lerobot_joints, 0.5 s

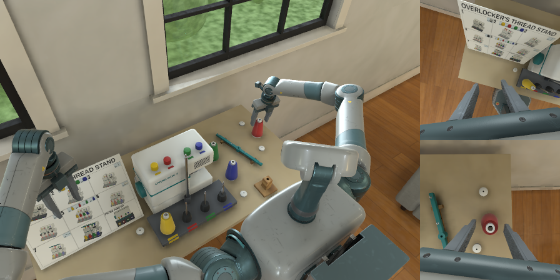R joints 92 56 -108 81 -92 66 -144, 691 -481 100, 17 -3 -98, -17 -99 0, 72. L joints 132 71 -108 105 -71 108 -121, 484 479 403, 0 0 -100, 41 -91 0, 58. Torso joints 670. Base. Camera -146 424 1204, 56 -40 -72, -56 -83 3
{"right_j1.pos": 92.4, "right_j2.pos": 56.2, "right_j3.pos": -108.1, "right_j4.pos": 81.4, "right_j5.pos": -92.4, "right_j6.pos": 66.0, "right_j7.pos": -143.7, "right_grip.pos": 56, "left_j1.pos": 132.0, "left_j2.pos": 71.2, "left_j3.pos": -107.6, "left_j4.pos": 105.4, "left_j5.pos": -71.4, "left_j6.pos": 107.7, "left_j7.pos": -120.6, "left_grip.pos": 45, "t1.pos": 669.6, "forward.pos": 0.0, "left.pos": 0.0, "turn_left.pos": 0.0}

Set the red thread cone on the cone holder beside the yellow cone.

{"right_j1.pos": 89.6, "right_j2.pos": 55.4, "right_j3.pos": -109.0, "right_j4.pos": 80.1, "right_j5.pos": -93.2, "right_j6.pos": 62.5, "right_j7.pos": -143.6, "right_grip.pos": 56, "left_j1.pos": 131.9, "left_j2.pos": 71.3, "left_j3.pos": -107.7, "left_j4.pos": 105.5, "left_j5.pos": -71.5, "left_j6.pos": 107.6, "left_j7.pos": -120.5, "left_grip.pos": 45, "t1.pos": 671.1, "forward.pos": 0.0, "left.pos": 0.0, "turn_left.pos": 0.0}
